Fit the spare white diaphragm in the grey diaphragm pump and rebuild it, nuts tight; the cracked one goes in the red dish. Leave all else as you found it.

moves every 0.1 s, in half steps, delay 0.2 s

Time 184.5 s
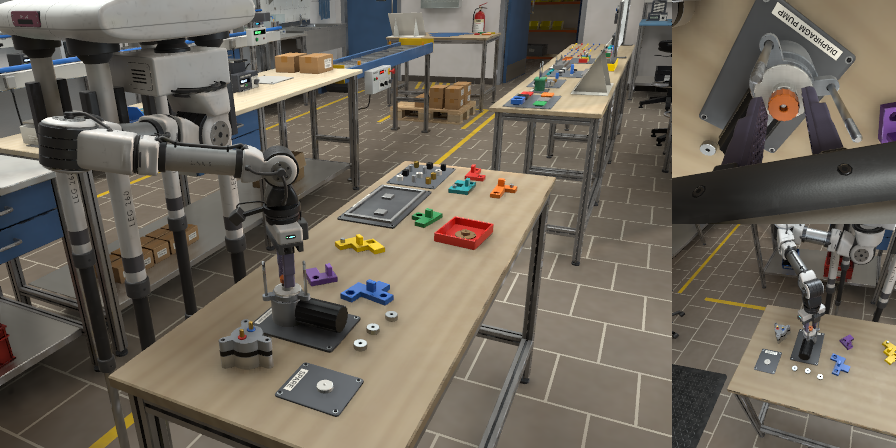C523 R472636505500600499456501590031e384562495

R500500500502372500500
R500500500502372500500e496508500
R500500502502372500500
R500500500500372500500e500504500
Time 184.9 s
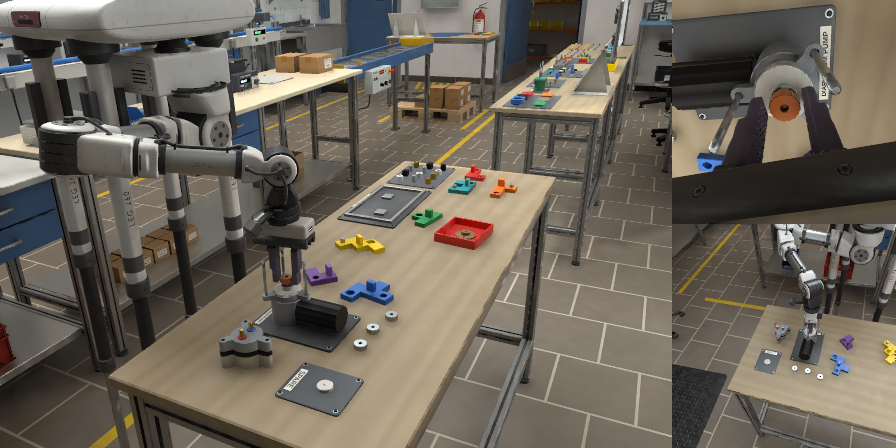C523 R472636505501600500401501510031e383565494

R500500500500372500500
R500500500500372500500
R500500500502380500489e500508500
R500500500500422500500
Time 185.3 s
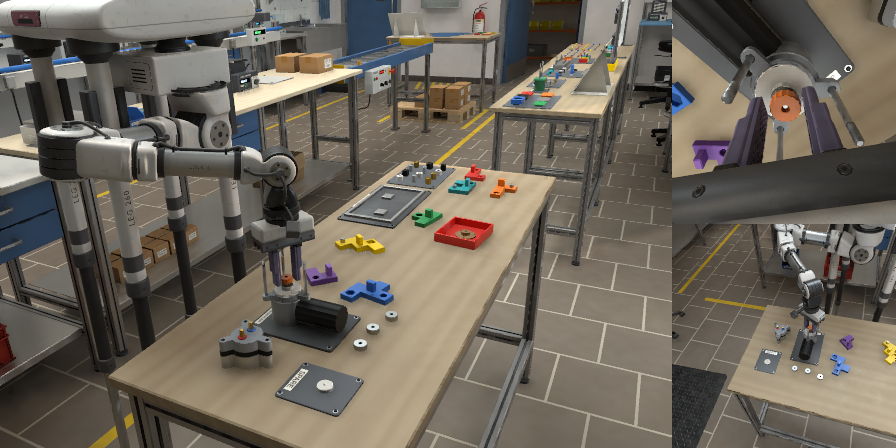C523 R472636505501600500423501437031e383566494

R500500500500468500500
R500500500500494500500
R500500500
hold
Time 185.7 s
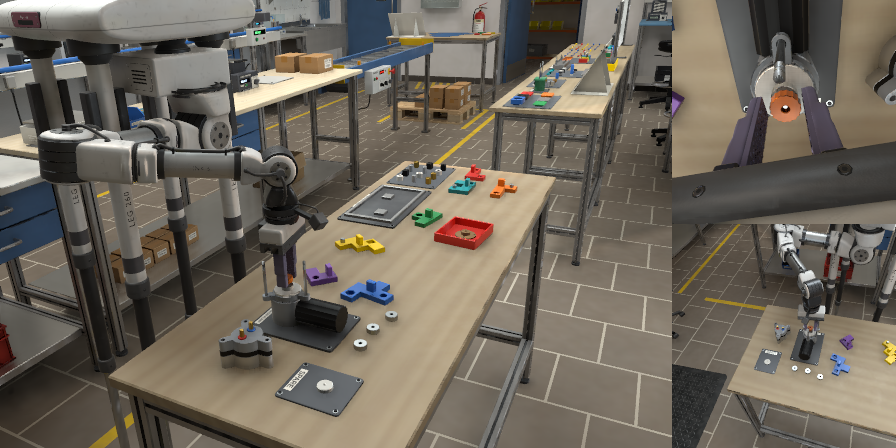C523 R472636505501600500469500405029e383567494

hold
hold
R502500502500550500500
R502500502500600500500
R502500502500626500500e502488500
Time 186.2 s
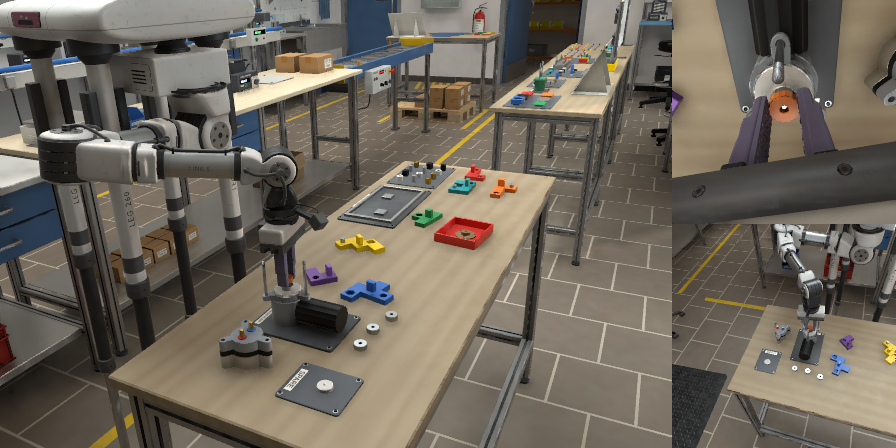C523 R472636504501600500459500409024e383567494

R502500502498630500500
R502500502498630500500
R502500502498630500500e502492498
R502500502500630498500e502488500
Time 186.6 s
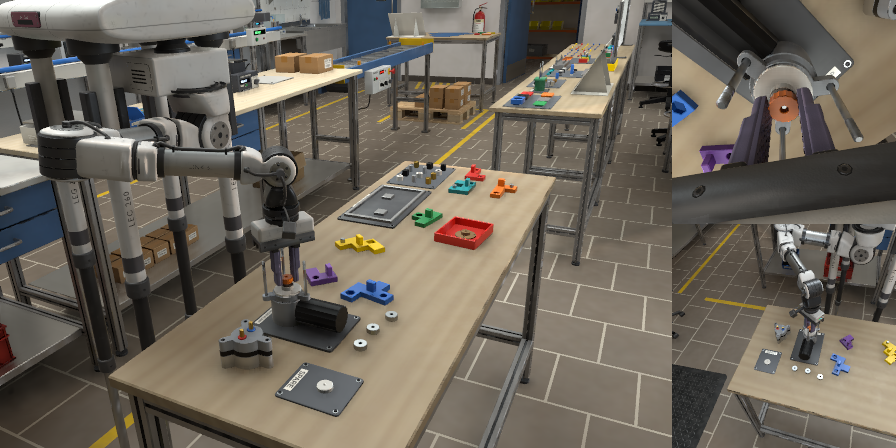C523 R472636504500600500407500463024e383566494

R502500502500630498500
R502500502500630498500e504488502
R502500502498630500500
R502500502498630500500e506486500
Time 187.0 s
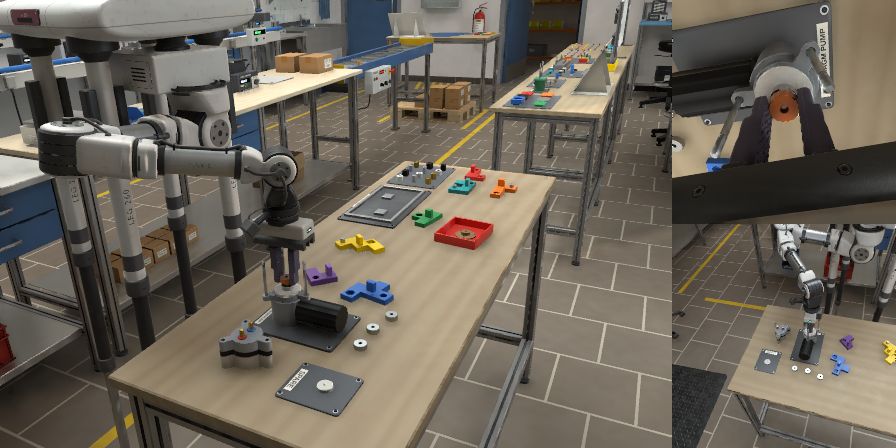C523 R472636504500600499413500550023e383564494

R502500502498630498500
R502500502500630498500e504486502
R502500502500630498500
R502500502500630500500e506486500
